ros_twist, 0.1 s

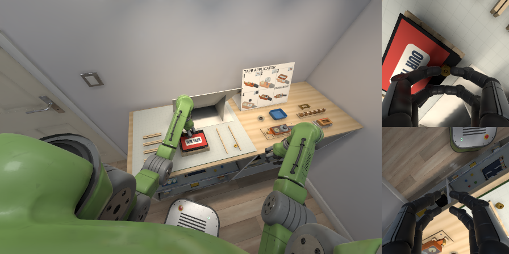R 471 -326 92, 0 0 -100, 6 100 0, 15, tips 19 -15 146, 18 16 147, -18 15 147, -18 -16 146. L 510 169 75, 0 -1 -100, 43 90 -1, 14, tips 19 15 130, 18 -15 131, -18 -6 127, -18 5 126. Base. Head 16 54. Camera 103 19 749, 56 16 -81, 28 -96 0

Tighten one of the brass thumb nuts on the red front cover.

right_twist: {linear: {x: 0.000, y: 0.000, z: 0.000}, angular: {x: 0.00, y: 0.00, z: 0.00}}
right_gripper: {position: 0.015}
right_thumb: {thumb_x: 0.000, thumb_y: 0.000, thumb_z: 0.000}
right_index: {index_x: 0.000, index_y: 0.000, index_z: 0.000}
right_middle: {middle_x: 0.000, middle_y: 0.000, middle_z: 0.000}
right_ring: {ring_x: 0.000, ring_y: 0.000, ring_z: 0.000}
left_twist: {linear: {x: -0.031, y: -0.022, z: 0.001}, angular: {x: -0.03, y: 0.05, z: -2.17}}
left_gripper: {position: 0.000}
left_thumb: {thumb_x: 0.000, thumb_y: 0.000, thumb_z: 0.000}
left_index: {index_x: 0.000, index_y: 0.000, index_z: 0.000}
left_middle: {middle_x: 0.000, middle_y: 0.000, middle_z: 0.000}
left_ring: {ring_x: 0.000, ring_y: 0.000, ring_z: 0.000}
cmd_vel: {linear: {x: 0.000, y: 0.000}, angular: {z: 0.00}}
head: {pan: 0.00, tilt: 0.00}
